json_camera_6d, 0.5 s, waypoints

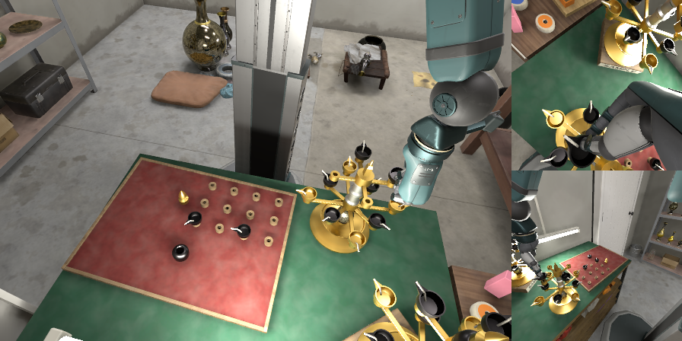R 292 27 592, 7 5 100, -14 99 -4, 0, tips 16 37 125, 16 53 126, 7 44 69. Base. Camera 700, 3 -64 -77
{"arm": {"position": [0.292, 0.027, 0.592], "rotation": [0.987, 0.142, -0.073, -0.145, 0.988, -0.044], "gripper": 0.000, "thumb": [0.016, 0.037, 0.125], "index": [0.016, 0.053, 0.126], "middle": [0.007, 0.044, 0.069]}, "base": [0.000, 0.000, 0.000]}

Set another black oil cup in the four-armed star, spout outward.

{"arm": {"position": [0.291, 0.033, 0.599], "rotation": [0.986, 0.148, -0.078, -0.151, 0.988, -0.043], "gripper": 0.000, "thumb": [0.016, 0.042, 0.124], "index": [0.016, 0.053, 0.125], "middle": [0.007, 0.044, 0.069]}, "base": [0.000, 0.000, 0.000]}
